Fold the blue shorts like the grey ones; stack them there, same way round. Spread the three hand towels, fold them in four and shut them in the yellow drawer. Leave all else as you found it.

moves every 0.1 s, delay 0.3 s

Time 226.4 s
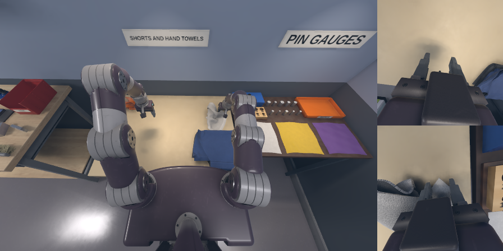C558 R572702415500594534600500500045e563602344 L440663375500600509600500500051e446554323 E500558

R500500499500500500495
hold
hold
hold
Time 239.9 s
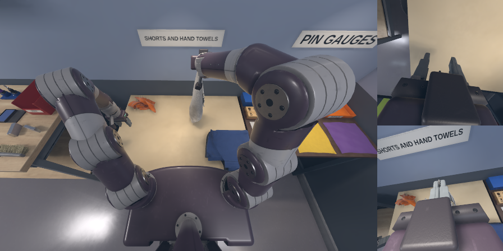C558 R519584397500547588600500500005e542530286 L405664358500600509600500499051e427552314 E500558

R517500499 B500515500
R516500499 B500515500
R515498498 B500514500
R514498498 B500513500
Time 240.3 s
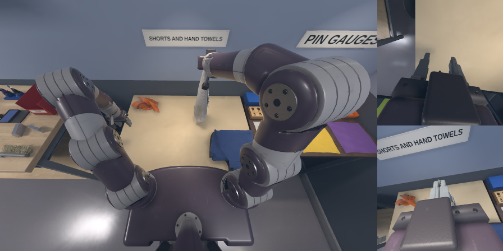C558 R526584397500547588600500500005e544529285 L405664358500600509600500499051e427552315 E500558

R513499499 B500512499
R513499499 B500511499
R511499499 B500510500
R510499499 B500509500
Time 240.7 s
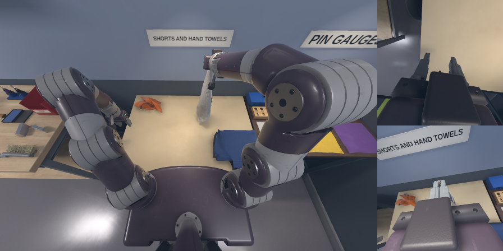C558 R531584397500547588600500500005e546529284 L405664358500600509600500499051e427552314 E500558

R508499498 B500507500
R507499498 B500506500
R506500499 B500504500
R505499499 B500503500
